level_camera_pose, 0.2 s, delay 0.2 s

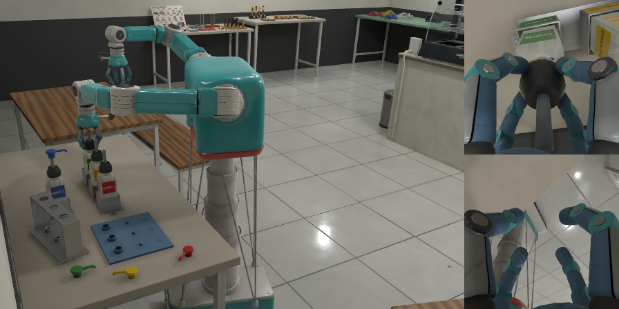R -495 528 2044, 1 100 0, 85 -1 53, 49, tips 0 -31 123, 31 0 123, 0 31 123, -31 0 123. L -525 665 1632, 0 100 -1, 89 0 -46, 40, tips 0 27 123, 26 0 123, 0 -27 123, -28 0 123. Base. Camera 825, 1 39 92, 100 -2 0
R376632761501600500585499553049t500500500i500500500m500500500r500500500 L369666658500600499589500454040t500500500i500500500m500500500r500500500 B500500500

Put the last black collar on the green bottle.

Rm500499500r501500500 L369667658500600499597500525049t500504500i504500500m500496500r496500500
